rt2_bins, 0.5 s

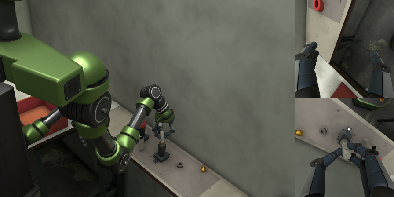R 576 -258 988, -1 0 -100, -31 95 1, 0, tips 0 -12 144, 12 13 147, -12 -2 142. L 501 110 904, 52 -13 -84, -85 -4 -52, 126, tips 0 75 145, 12 -74 147, -12 -74 147. Base. Camera -566 -773 2027, 74 39 -55, 49 -87 4

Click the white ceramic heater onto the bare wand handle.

0 128 128 129 128 128 128 255 128 128 128 128 127 127 128 128 128 128 128 128 128 128 128 0 128 128 128 128 128 128 128 128 128 128 128 128
